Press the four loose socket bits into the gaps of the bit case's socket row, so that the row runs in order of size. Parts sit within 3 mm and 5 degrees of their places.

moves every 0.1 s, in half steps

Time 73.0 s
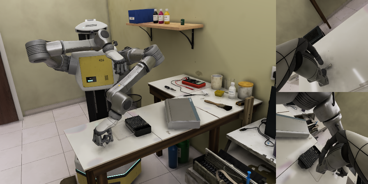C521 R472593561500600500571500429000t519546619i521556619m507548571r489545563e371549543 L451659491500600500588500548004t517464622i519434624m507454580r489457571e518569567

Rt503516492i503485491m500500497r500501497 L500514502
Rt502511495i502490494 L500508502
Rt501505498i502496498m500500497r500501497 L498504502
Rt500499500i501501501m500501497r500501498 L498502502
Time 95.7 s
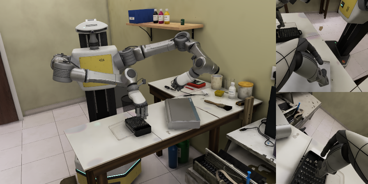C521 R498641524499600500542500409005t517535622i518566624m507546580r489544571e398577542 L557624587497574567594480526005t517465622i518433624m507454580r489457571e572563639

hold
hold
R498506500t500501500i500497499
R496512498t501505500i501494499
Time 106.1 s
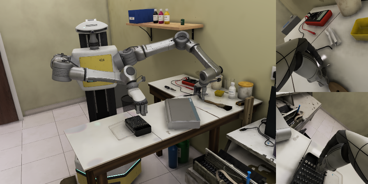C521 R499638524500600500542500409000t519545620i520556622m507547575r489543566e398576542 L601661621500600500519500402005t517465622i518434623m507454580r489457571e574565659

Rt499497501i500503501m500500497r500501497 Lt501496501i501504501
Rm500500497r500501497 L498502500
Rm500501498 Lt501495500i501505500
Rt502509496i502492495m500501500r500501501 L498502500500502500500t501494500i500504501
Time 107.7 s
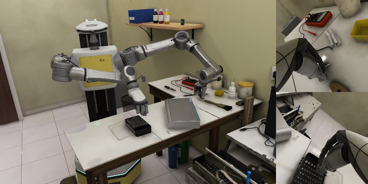C521 R499638524500600500542500409000t519546619i520556620m507548571r489545563e398576542 L601659620500600500518500402000t519455623i519442624m507453572r489456564e573565659

Rt504519491i503483489m500500497r500501497 L498474502t500496498m500500497r500499498
Rt502512495i503489494r500501497 L498470502
Rt501506497i502494497m500500497 L498468502t500495498m500499498r500499499
Rt500500499i501500501m500501497r500501497 L498466502t500495498
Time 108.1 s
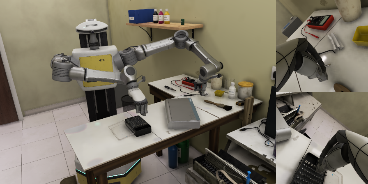C521 R499638524500600500542500409000t519545620i521556620m507548568r489546560e398576542 L601653621500600500518500402000t519455622i519442623m507453570r489455563e573563662

Rt499495502i500505503m500501497 L498476500t500495498i501505498r500499499
Rm500500501r500500501 Lt500495498
Rm500499504r500499504 Lt500495498
Rt502508496i502492495m500499506r500498505 L496498502t500495498
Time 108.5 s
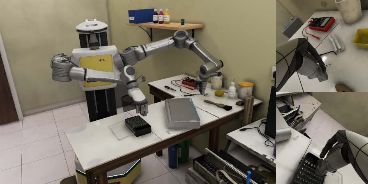C521 R499638524500600500542500409000t518541621i520560623m507548569r489546561e398576542 L601651620500600500518500402000t519455623i520443624m507452569r489454562e573563663

Rt504520490i504480487
Rt506526486i505476482m500500501r500500501
Rt504521490i503481487m500500497r500501498
Rt503514494i504487493r500501497
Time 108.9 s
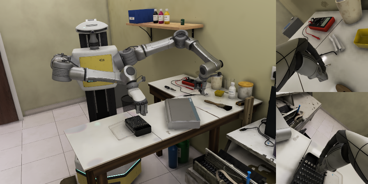C521 R499638524500600500542500409000t519545619i520555620m507548570r489546562e398576542 L601651621500600500518500402000t519455623i520443624m507452569r489454562e573563663

Rt502510496i502491495 L498496500
R494494500t501505497i502496497m500500501r500499501 L491486486498508494500
R492490500t499494501i500508502m500500504r500499506 L482472467497520490500
R488484499500498500500t497486503i498516504m500500510r500500508 L467458448495532484500
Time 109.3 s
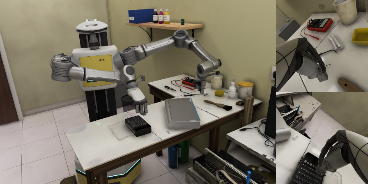C521 R498637524500600500543500409000t519542620i521559621m507548572r489545564e397576541 L599648616504600499509498400000t519455623i520443624m507452569r489454562e572562663

R486480499500496500500t497485503i497516504m500499510r500500507 L456450432493542480500
R484480499500496500500t498491502i498509502m500500506r500499505 L446450425491546479500
R482480499500496500500t500498500i500501500m500500503r500498503 L442452425489546481500
R482480497500496500500t500502500i500498500m500500501e482484497 L438458428487546481500
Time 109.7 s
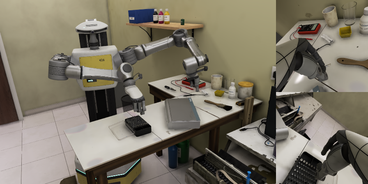C521 R495633523500600500545500411012t516531622i519571624m507547580r489544571e394574541 L589638600517598488476492403000t519455623i520443624m507452569r489454562e572560661

R484480497500496500500i500497500 L436462430485546483500
R484480497500496500500t500502500 L434464430483548483500
R482482497500496500500i500498500 L432466430483548485500
R482482497500496500500t501502500 L428470432481546487500t500495498
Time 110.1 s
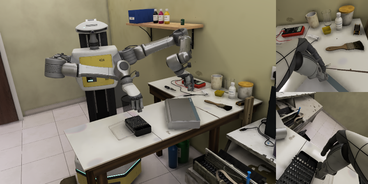C521 R492630522500600500548500412009t517533622i519568624m507547580r489543571e390571540 L575631584521593470443487419000t519455623i520443624m507452569r489454562e572558657

R482482497 L428474434479546489500t500495498
R482480497500496500500 L428476434477546491500t500495498e494486472
R482480497500496500500t500501500 L428476436478546493500t500495498
R482482497500496500500i499499500 L424478438478548493500t500495498
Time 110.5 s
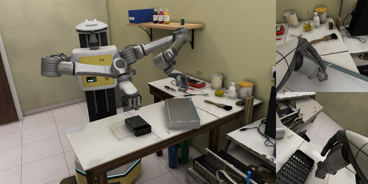C521 R488626521500600500550500413007t517534622i519568624m507547580r489543571e386568539 L560626570514586450419480444000t519455623i520443624m507452569r489454562e571556652

R482482499500496500500 L422482438478548495500t500495498
R480482497500496500500 L424484438476546497500t500495498
R480482497 L424484438476546501500t500495498
R482484497500496500500 L422486440476548503500t500495498
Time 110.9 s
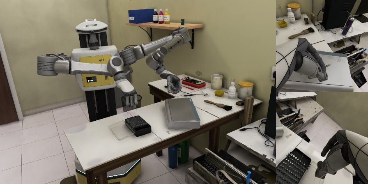C521 R485623520500600500552500415006t517535622i518567624m507547580r489543571e382567539 L544623556496576435406475477000t519455623i520443624m507452569r489454562e571555647

R482482497500496500500t500501500 L423488442476548503500t500495498
R482482497500496500500 L421490443476548505500t500495498
R480482497500496500500 L421492443478548507500t500495498
R480484497500496500500 L421494443479548509500t500495498e499502478
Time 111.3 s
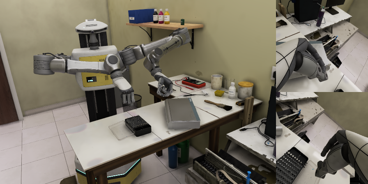C521 R481620519500600500555500416006t517535622i518567624m507547580r489543571e377565539 L526621543470565430405471514000t519455623i520443624m507452569r489454562e570556643

R480484497500496500500 L421494443479546511500t500495498e498502474
R478484495 L419496445479546515500t500495498e498508470
R478486497500496500500 L417500447481548515500t499495498e498514464
R480486497 L415502447481548517500t499495498e497516456
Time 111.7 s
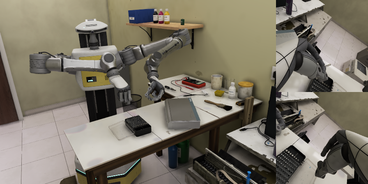C521 R477617519500600500557500418006t517535622i518567624m507547580r489543571e373564538 L508620532442551437419468549000t519455623i520443624m507452569r489454562e570557637

R478486497500496500500 L415504449483548519500t499495498e495518450
R478488497500496500500 L411506453485546519500t499495498e490524438
R476490497500496500500 L409510457487546521500t499495498e486526431
R476494499500496500500 L408514465487546523500t499495498e482522427
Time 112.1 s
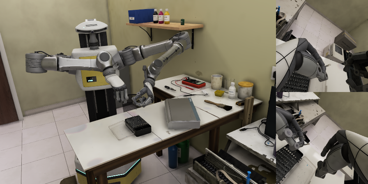C521 R473615518500600500559500419006t517535622i518567624m507547580r489543571e368562538 L488621523417536457445464575000t519455623i520443624m507452569r489454562e568560625

R476498501 L410518475489546523500t499495498e476516425
R482502501502498500500 L425520488493538518500t499495498
R488506503 L446516499495526512500t499495498
R494504502500498500500 L472510504496514506500t499495498
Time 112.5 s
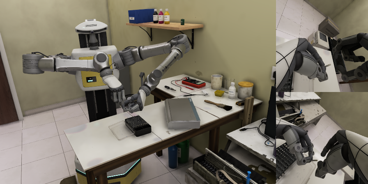C521 R470616518500600501560501420006t517535622i518567624m507547580r489543571e364563538 L473624522406525477469463588000t519455623i520443624m507452569r489454562e564563612

Lt499495498
L498500500500500502500t499495498
Lt499495498
Lt499495498
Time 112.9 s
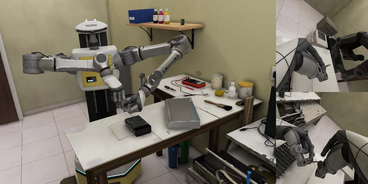C521 R470616518500600500561500421006t517535622i518567624m507547580r489543571e364563538 L473625522405523478471463588000t519455623i520443624m507452569r489454562e563564611

Lt499495498
Lt499495498
R494502500509502487500 Lt499495498
R488512497528504464500e442550493 Lt499495498
R484520495534506458500 Lt499495498
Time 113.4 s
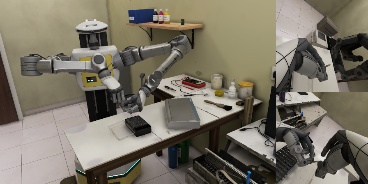C521 R470617518510599508560501420006t517535622i518567624m507547580r489543571e359567538 L473625522405523478470463588000t519455623i520443624m507452569r489454562e563564611

R490522499520504473500 Lt499495498
R500518506 Lt499495498
R507510510502500498500 L502498504t499495498
R504506508 Lt499495498
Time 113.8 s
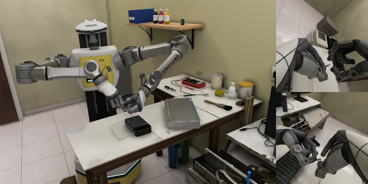C521 R470621518522596517558501419006t517535622i518567624m507547580r489543571e354574537 L473625522405523478470463588000t519455623i520443624m507452569r489454562e563564612

Lt499495498i501505497
Lt499495498
Lt499495498
Lt499495498
Lt499495498
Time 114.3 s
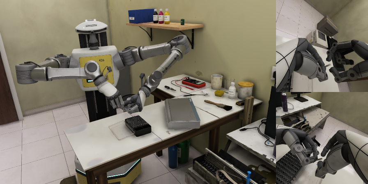C521 R470621519522596518558501419006t517535622i518567624m507547580r489543571e354575537 L473625522405523478470463588000t519455623i520443624m507452569r489454562e563564612

Lt499495498
R498500502t500503500i500498500 Lt499495498
Rt501505500i501496500 Lt499495498
Lt499495498
Rt501505500i501496500 Lt499495498
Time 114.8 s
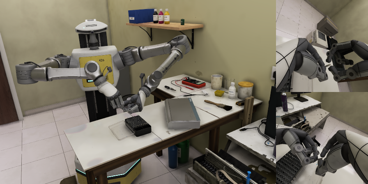C521 R470622519522596518558501419000t518540622i519564624m507547580r489543571e354575537 L473625522405523478470463588000t519455623i520443624m507452569r489454562e563564612

Rt501505500i500496500 Lt499495498
Rt501505500i500496500 Lt499495498
Rt500501500i500496500 Lt499495498
Rt500501499i500499499 Lt499495498
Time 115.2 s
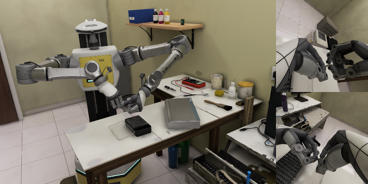C521 R470622519522596518558501419000t518543623i519561625m507547580r489543571e354575537 L473625521405523478470463588000t519455623i520443624m507452569r489454562e563564612

Rt501504498i501497497m500500498r500500499 Lt499495498
Rt501506498i501496497m500500496r500500497 Lt499495498
Ri501495498 Lt499495498
Rm500500497r500500497 Lt499496498
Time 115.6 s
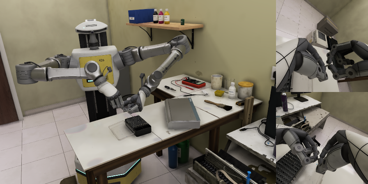C521 R470622519522596518558501419000t519544622i520560623m507547577r489543568e354575537 L473625521405523478470463588000t519455623i520443624m507452569r489454562e563564612

R498498502m500500497r500500497 Lt499496498
Rm500500497r500500497 Lt499495498
Rm500500497r500500497 Lt499495498
Rm500500497r500501497 Lt499495498
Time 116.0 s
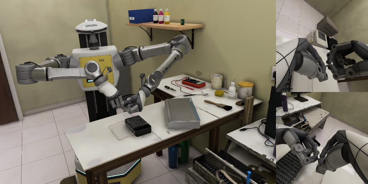C521 R470622519522596518558501419000t519544622i520560624m507547573r489543565e354575537 L473625522405523478470463588000t519455623i520443623m507452569r489454562e563564612

Lt499495498
Rm500501497r500501498 Lt499497499i500503499
Lt500499500i500501500
Rr500501499 Lt500501500i500499500
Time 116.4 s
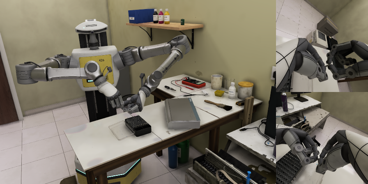C521 R470622519522596518558501419000t519544622i520560624m507548570r489545562e354575537 L473625522405523478470463588000t519455623i519442624m507452569r489454562e563564612

hold
Lt500502500i500498500
Li500498500
Lt499505500i499495500
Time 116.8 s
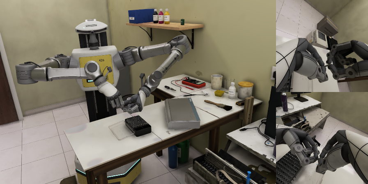C521 R470622519522596518558501419000t519544622i520560624m507548570r489545562e354575537 L473625522405523478470463588000t518457623i519440624m507452569r489454562e563564612

Lt499508500i499493500m500501505r500501504
Li499495500m500500506r500501506
Lr500502507
Lm500499504r500501505
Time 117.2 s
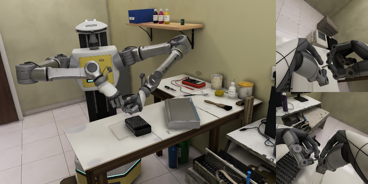C521 R470622519522596518558501419000t519544622i520560624m507548570r489545562e354575537 L473625522405523478470463588005t517464623i518434624m507452575r489456568e563564612

Lr500501503
L498498502r500500502
L502496504m500500502
L510494505
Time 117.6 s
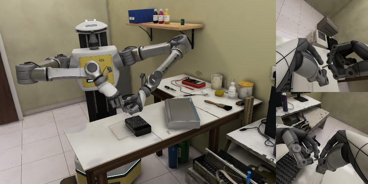C521 R470622519522596518558501419000t519544622i520560624m507548570r489545562e354575537 L474624522405523478470463588005t517465623i518434624m507452578r489457571e563564612

L522492507m500500502
L535490510
L547486513m500500502
L541486514
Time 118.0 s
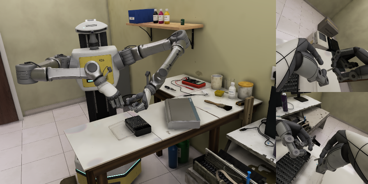C521 R470622519522596518558502419000t519544622i520560624m507548570r489545562e354575537 L482622524405523478470463588005t517465623i518434624m507453580r489456571e563557616

L523492509
hold
hold
L496498500
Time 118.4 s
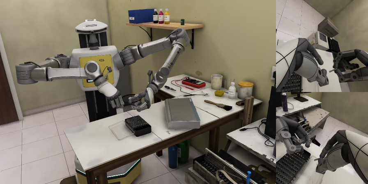C521 R470622519522596518558502419000t519544622i520560624m507548570r489545562e354575537 L484622524405523478470463588005t517465623i518434624m507453580r489456571e563554617

R497494514498500504500 L498488502
R496484538497500512500 L500466502
R502472568495502520500 L504440504
R510462598494502528500 L510418505
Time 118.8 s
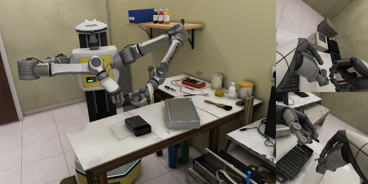C521 R470618528513598515557505418000t519544622i520560624m507548570r489545562e357570537 L485614524405523478470463588005t517465623i518434624m507453580r489456571e561548619

R525474591492502537500e599422514 L520406507
R551508549492502539500 L531404508
R566548496494504540500 L545416509
R559576454494504538500 L565440510e480452543
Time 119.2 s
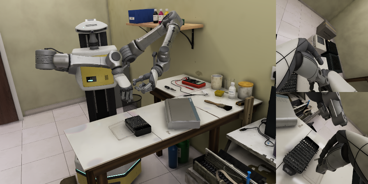C521 R480623534486598511552517416000t519544622i520560624m507548570r489545562e380560540 L493596526405523478470463588005t517465623i518434624m507453580r489456571e554529627

R546588433494502538500 L575474512e508492540
R536592426494502536500 L573520514e527528524
R528586432494502532500 L559548515e533544508
R519568447493502524500 L537552510e526542496
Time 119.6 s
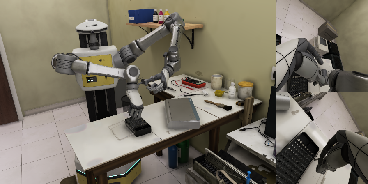C521 R486641520461592509545528415000t519544622i520560624m507548570r489545562e403568545 L507601528405523478470463588005t517465623i518434624m507453580r489456571e557532633

R508540467495502516500 L514534505e516528491
R501516486496500506500 L502516504e508514492
Le502506494
hold
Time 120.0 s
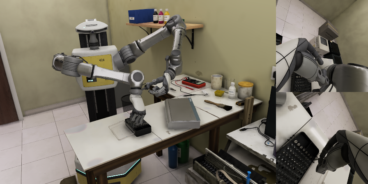C521 R487644517457590508544528415000t519544622i520560624m507548570r489545562e410572547 L508604529405523478470463588005t517465623i518434624m507453580r489456571e560536633

hold
hold
hold
R498500500
hold
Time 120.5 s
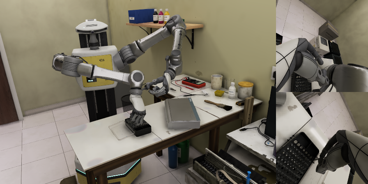C521 R487644517457590508544528415000t519544622i520560624m507548570r489545562e410572547 L508604529405523478470463588005t517465623i518434624m507453580r489456571e559536633

hold
hold
R496508504
R496518504
R496518504
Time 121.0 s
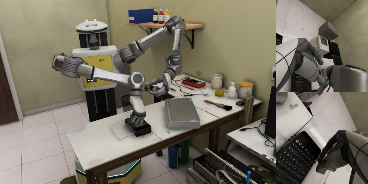C521 R487647517457590508544528415000t519544622i520560624m507548570r489545562e410573547 L508604529405523478470463588005t517465623i518434624m507453580r489456571e559536633

R498512502
R498506502
R498504500
hold
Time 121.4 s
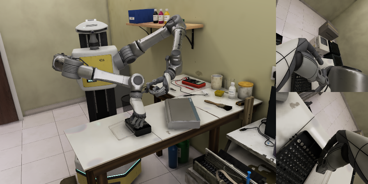C521 R487649517457590508544528415000t519544622i520560624m507548570r489545562e410575547 L508604529405523478470463588005t517465623i518434624m507453580r489456571e559536633

R498500498
hold
R500498498498500498500
R498498504486500493500
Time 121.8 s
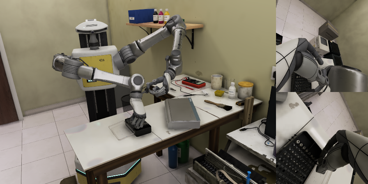C521 R487649516458590506544526414000t519544622i520560624m507548570r489545562e410575547 L508604529405523478470463588005t517465623i518434624m507453580r489456571e559536633

R492496508473500488500
R491496513465500484500 L496496502
R493500514467500484500e486488495
R495502512473500486500e492496496
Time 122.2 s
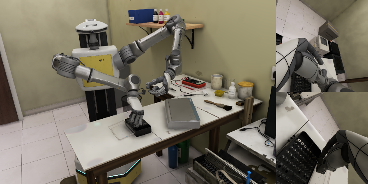C521 R487649518468594485546501411000t519544622i520560624m507548570r489545562e405572545 L508604529405523478470463588005t517465623i518434624m507453580r489456571e559536633

R495500510479500489500e498502498
hold
hold
R498498500
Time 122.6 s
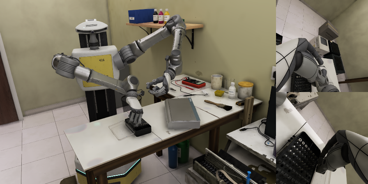C521 R486649518471593479545494411000t519544622i520560624m507548570r489545562e404572545 L508604529405523478470463588005t517465623i518434624m507453580r489456571e559536633

R498498500500500500500
Rt501503499i500497499
R498498502t500501500i500499500
Rt500499500i500501500
